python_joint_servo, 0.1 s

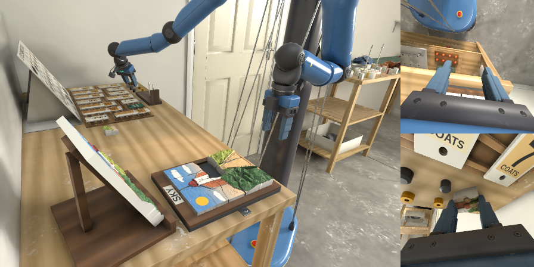R joints 46 41 38 -30 -83 101, 388 -691 25, -39 -30 -87, 61 -79 0, 41. L joints 8 -34 143 0 -109 -9, 219 236 91, 0 0 -100, 0 100 0, 60. Torso joints 766. Base. Camera 793 708 416, -48 -76 -44, -86 51 5
right.servo_j([0.800, 0.711, 0.656, -0.520, -1.450, 1.766])
right.gripper.move(0.041)
left.servo_j([0.147, -0.595, 2.488, 0.002, -1.894, -0.151])
left.gripper.move(0.060)
torso.move(0.766)
base.move(0.000, 0.000, 0.000)

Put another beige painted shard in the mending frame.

right.servo_j([0.794, 0.670, 0.807, -0.516, -1.544, 1.709])
right.gripper.move(0.031)
left.servo_j([0.151, -0.596, 2.488, 0.003, -1.893, -0.155])
